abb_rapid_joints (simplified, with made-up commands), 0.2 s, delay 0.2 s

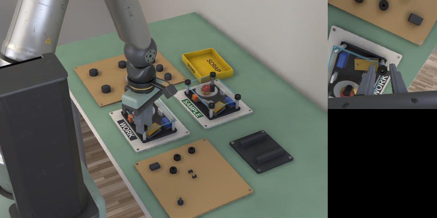R joints 70 22 -3 140 4 18 -106, 136 -308 860, 0 0 -100, -48 88 0, 25. Torso joints 529. Base. Camera -770 95 1657, 71 -36 -60, -46 -89 -2
MoveAbsJ [69.9,22.5,-3.1,140.2,4.3,17.5,-105.7], v10, fine, tool0;
g_MoveTo 24.6;
Set_torso [528.9];
Set_base [0.0,0.0,0.0];

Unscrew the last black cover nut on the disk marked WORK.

MoveAbsJ [57.4,23.4,-16.5,140.1,20.5,18.7,-66.4], v300, fine, tool0;
